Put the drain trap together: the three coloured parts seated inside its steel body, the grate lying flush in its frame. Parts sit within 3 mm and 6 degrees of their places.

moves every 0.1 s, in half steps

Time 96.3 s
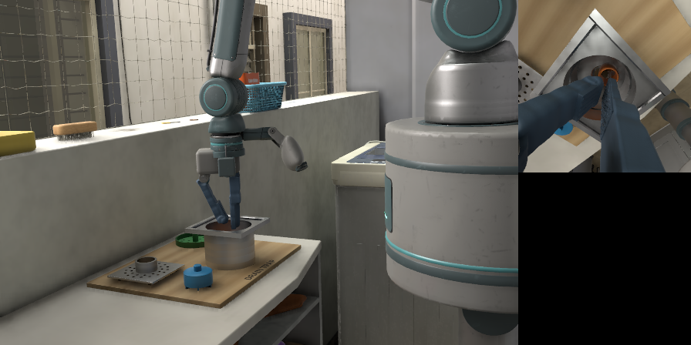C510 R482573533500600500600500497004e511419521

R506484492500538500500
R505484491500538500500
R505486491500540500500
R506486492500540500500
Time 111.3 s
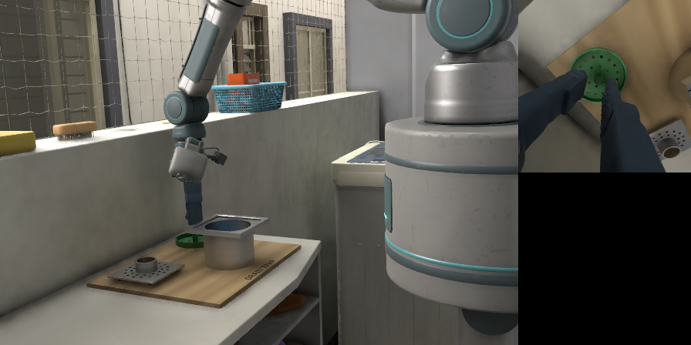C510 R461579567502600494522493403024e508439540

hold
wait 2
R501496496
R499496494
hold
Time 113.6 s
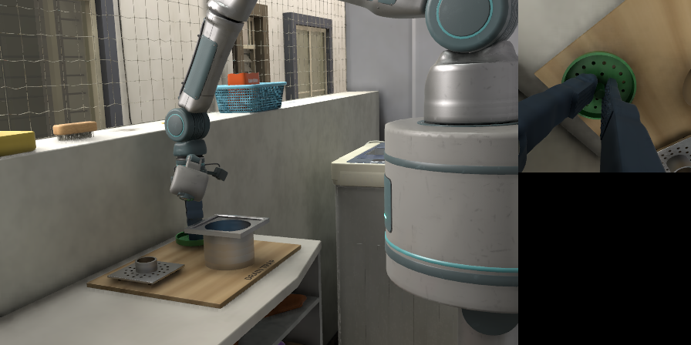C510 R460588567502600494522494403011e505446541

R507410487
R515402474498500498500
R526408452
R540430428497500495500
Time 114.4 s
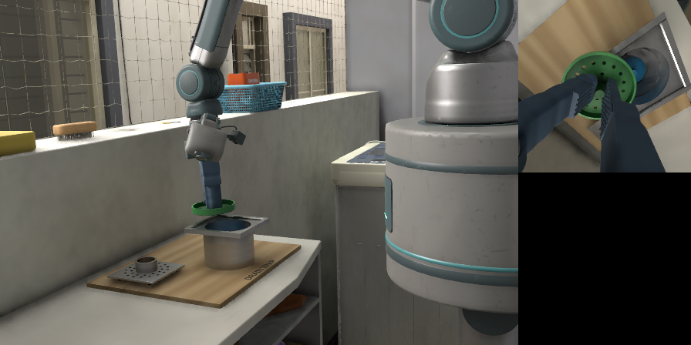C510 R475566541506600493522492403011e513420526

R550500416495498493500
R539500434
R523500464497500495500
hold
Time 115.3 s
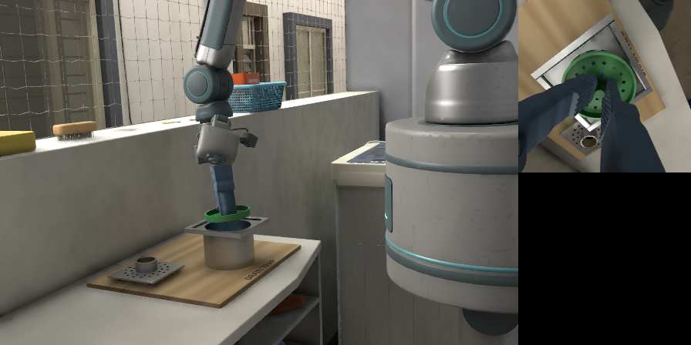C510 R481567530510599491522489403011e512417520

R500514498
R502520498
R502520498
R502518498500500502500
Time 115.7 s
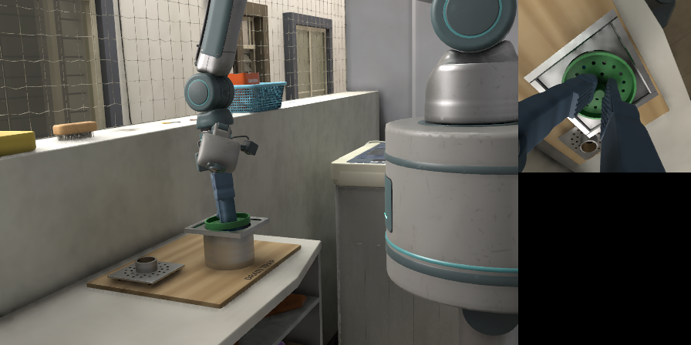C510 R481571530509599490522489403011e510420521

R502518498501500504500
R502520498503500509500
R500520498504500511500
R500516498504500511500
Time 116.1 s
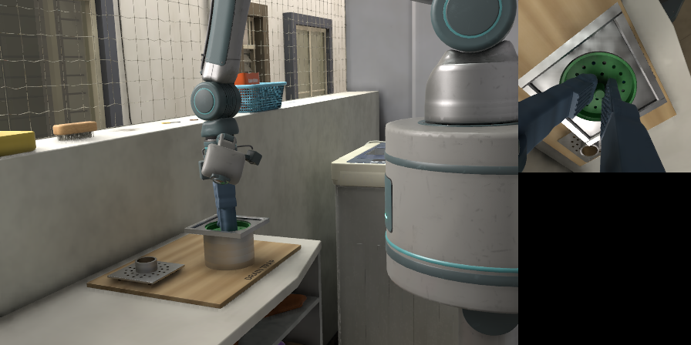C510 R481575530503600492522492403011e509422522

R502512500
R502506500501500504500
hold
hold
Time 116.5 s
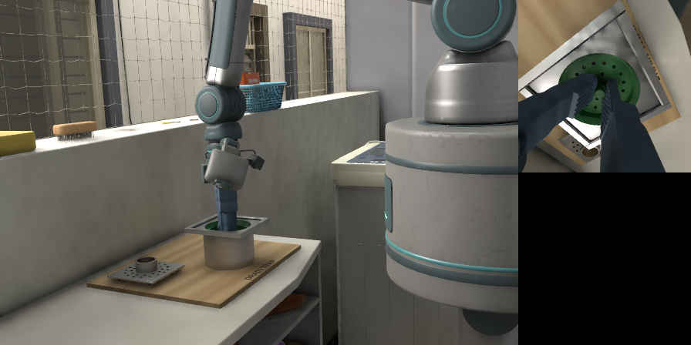C510 R481577530501600493523493403011e509423522

hold
R502498498500500500510
R502498498500500500506
hold
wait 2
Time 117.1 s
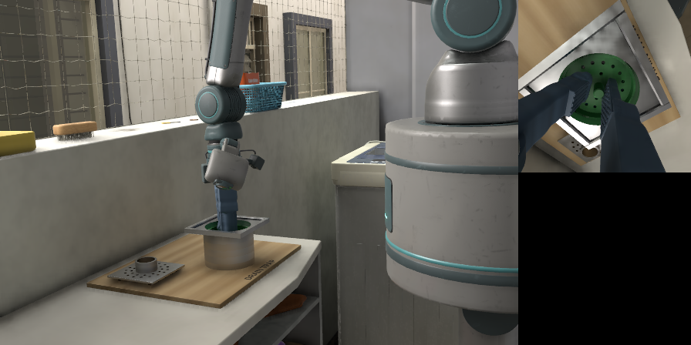C510 R481577530501600493523493403017e509423522

hold
R502480498
R503452496
R493424493502500500536
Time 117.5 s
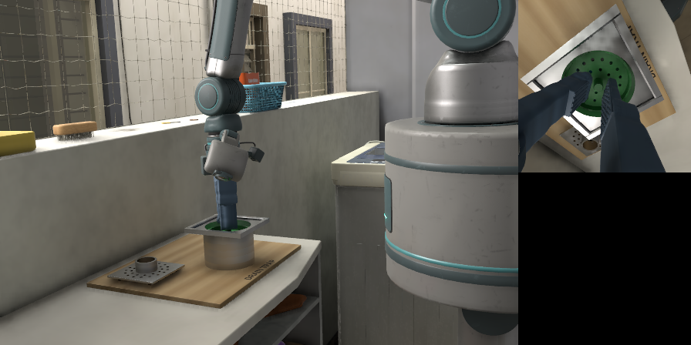C510 R481571530501600493522493403017e511420521

R478410486
R452422474504500501500
R422452460504500501500
R402480450504500501500
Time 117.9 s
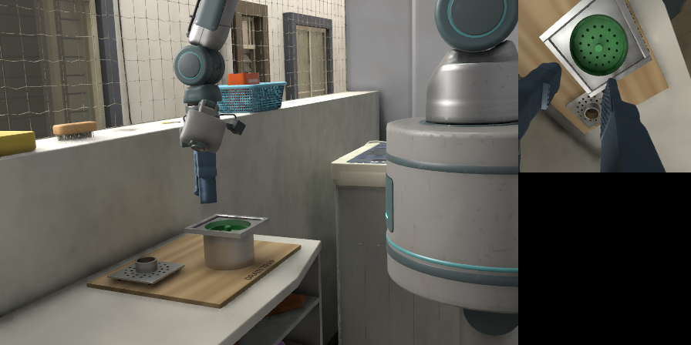C510 R470558524500600496523496403053e515411513

R395490446504500501500
R397492446506500501500
R399496446506500501500
R420524456
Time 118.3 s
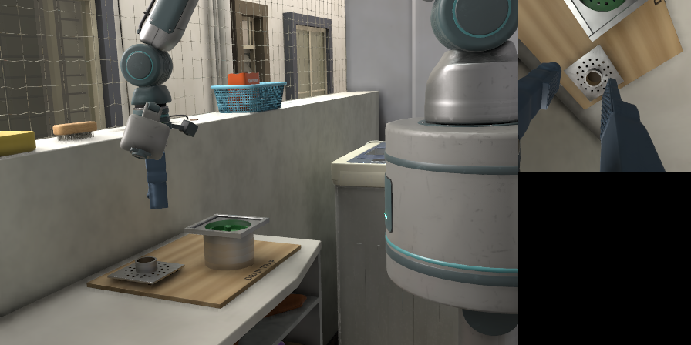C510 R448557513501600500522500403053e507417504

R451566473502500502500
R482592490
R496590499
R502562502
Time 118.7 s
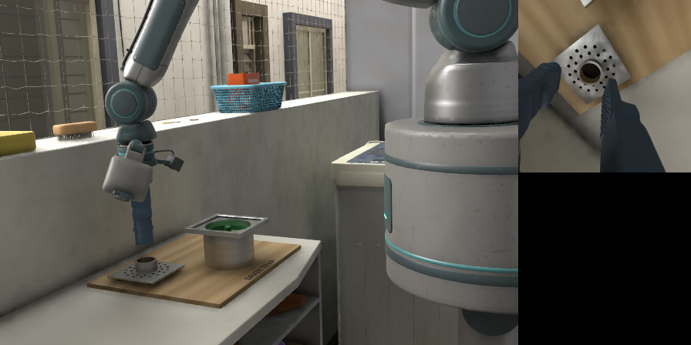C510 R443574510501600500522500403053e498431502

R504528501
R504504501
hold
hold
hold
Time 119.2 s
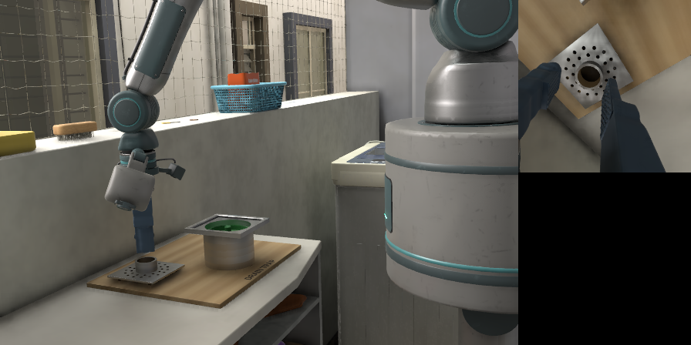C510 R443577511500600500522500403053e497434502

hold
R503498503
hold
hold
hold
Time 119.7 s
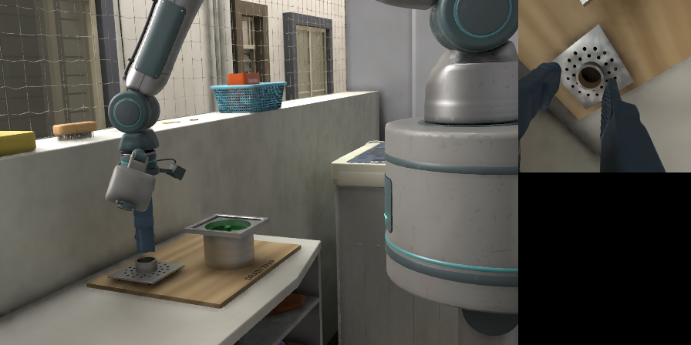C510 R444577511500600500522500403053e497434502

R502522500
R502546502
R502554502
R500538502
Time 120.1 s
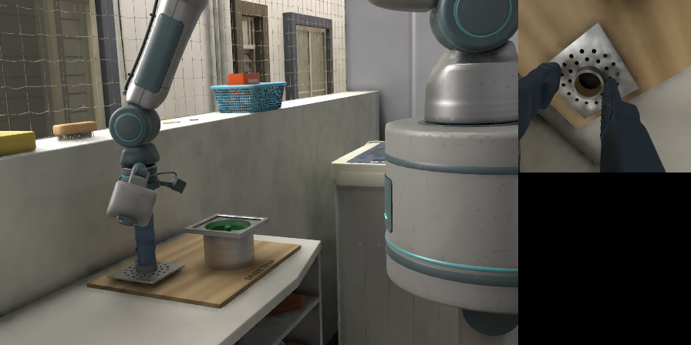C510 R443584511500600500522500403053e494440503

R502518498
hold
hold
R502496500500500500476
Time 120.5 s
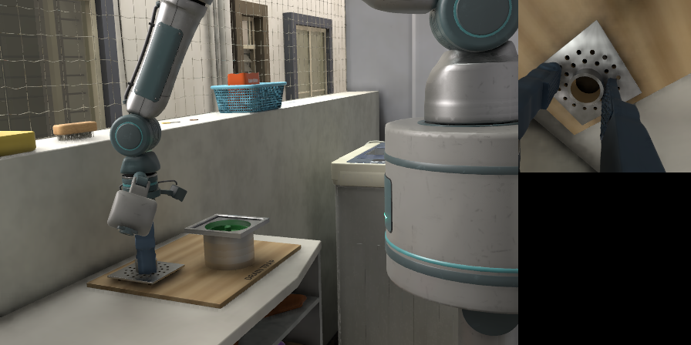C510 R443587511500600500522500403053e493442503

hold
hold
hold
hold
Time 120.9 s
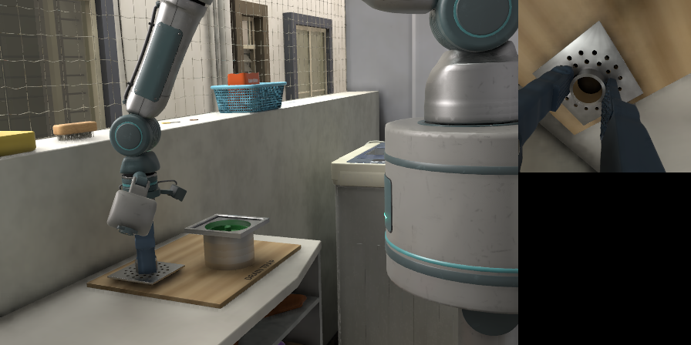C510 R443587511500600500522500403040e493442503

hold
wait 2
R502468500
R502438500
R502402502
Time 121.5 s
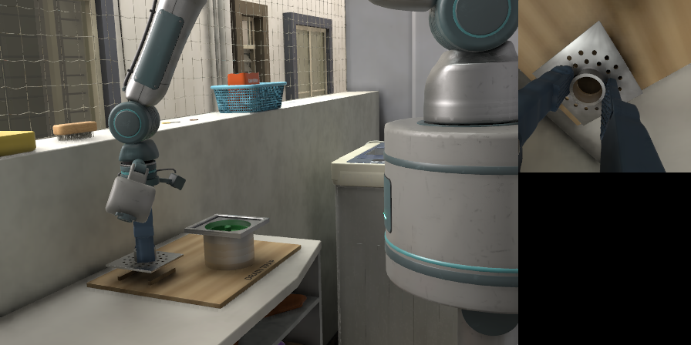C510 R443579511500600500522500403040e495437503

R511392505
R539408517
R575440529501500496500
R599476541501500494500
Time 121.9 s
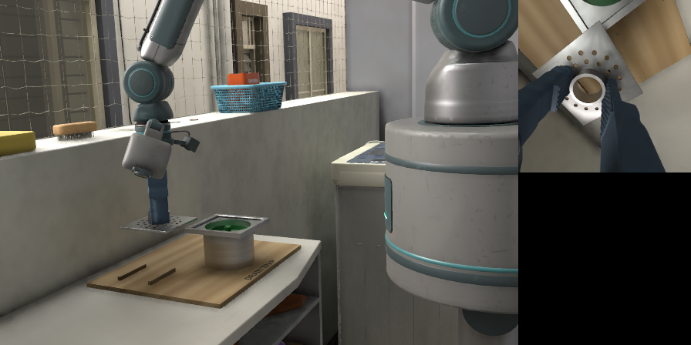C510 R453564515501600501522500403040e504422504

R609494545501500494500
R613506546501500494500
R611504546501500494500
R596504538504500493500
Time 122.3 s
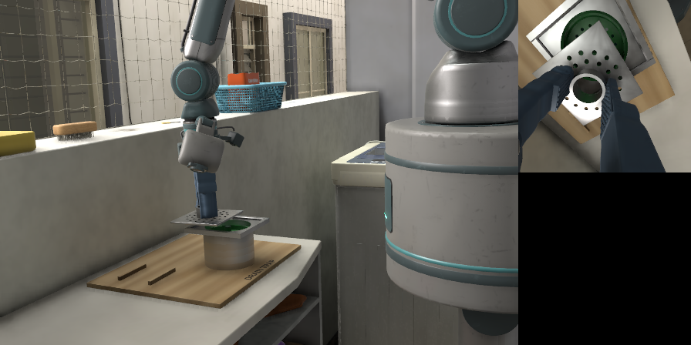C510 R475565524504600501523500403040e510415511

R575502529
R544500516
R517498506500502498500
hold
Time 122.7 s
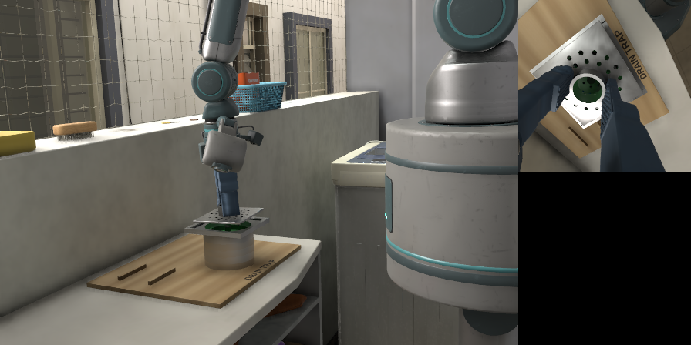C510 R483565527506600502522501402040e513413514

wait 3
R502496498
hold
hold
R502504498
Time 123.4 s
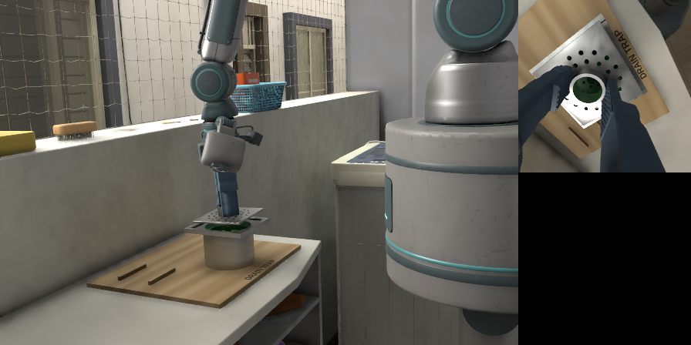C510 R483565527506600502522501402040e513414514

R502512498
R500514498
R498508498
R498504498500500502500
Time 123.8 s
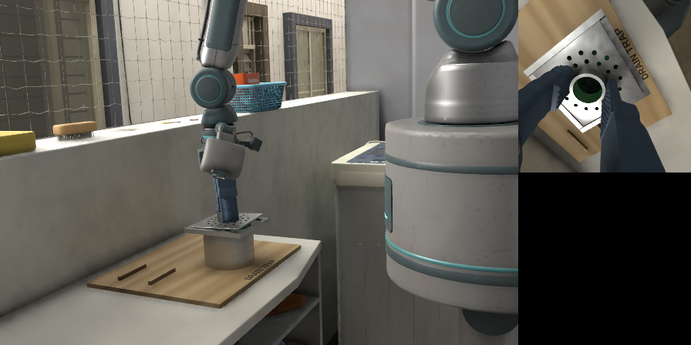C510 R482568527506600502522501402040e511416514

R498500498499500504500
R500502498499500506500
R500502500498500508500
R502504500496500507500
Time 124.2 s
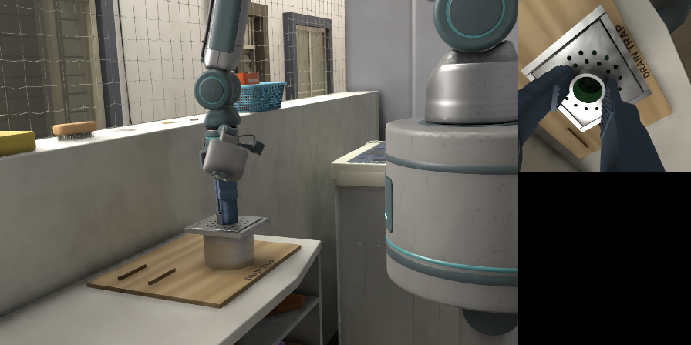C510 R482569527502600501522500402040e511416515

R504502501498500508500
hold
hold
hold
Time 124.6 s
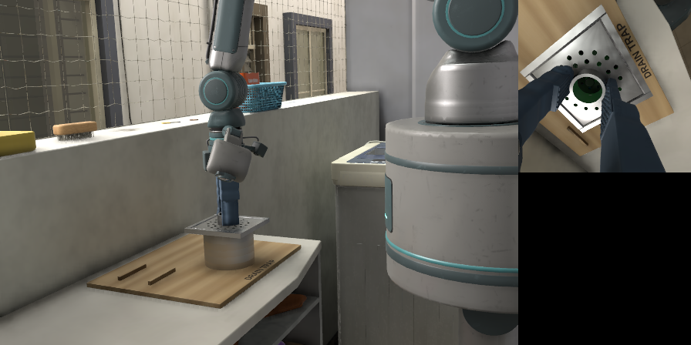C510 R482570527499600500522500402040e511416516

R500498498500500500510
hold
hold
R502498500
R502494500
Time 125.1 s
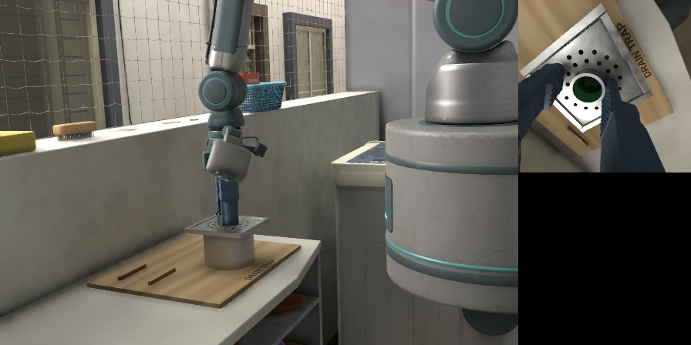C510 R482570527499600500522500402050e511416516

R502476498
R503452497500500500520
R503426495
R503414497
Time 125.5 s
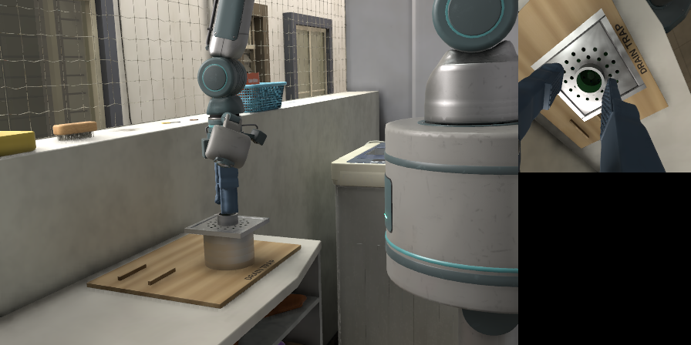C510 R482562526499600500522500402057e516410514

R502420498
R502438500
R500464500
R500484500
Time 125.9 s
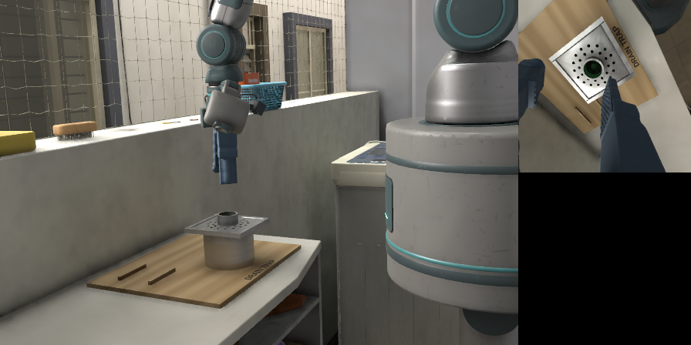C510 R482549526499600500522500402070e525401511

hold
hold
hold
hold
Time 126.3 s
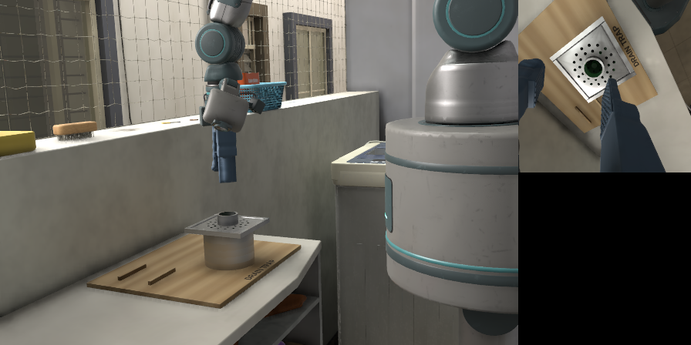C510 R482549526499600500522500402070e525401511

hold
hold
hold
hold
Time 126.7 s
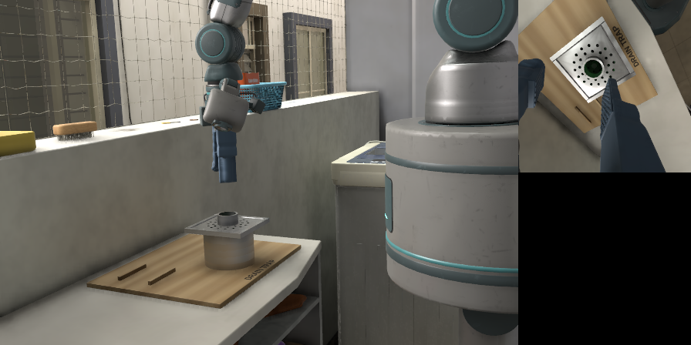C510 R482549526499600500522500402070e525401511

hold
hold
hold
hold
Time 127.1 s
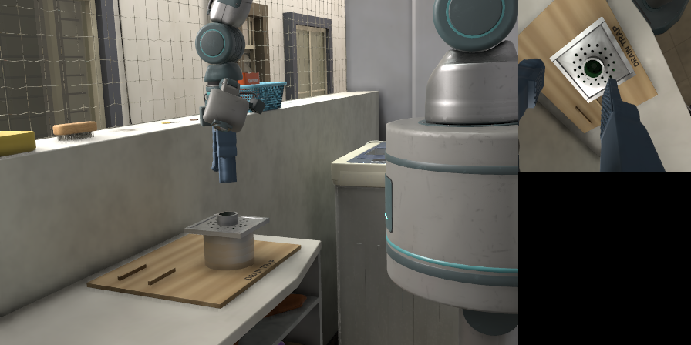C510 R482549526499600500522500402070e525401511

done
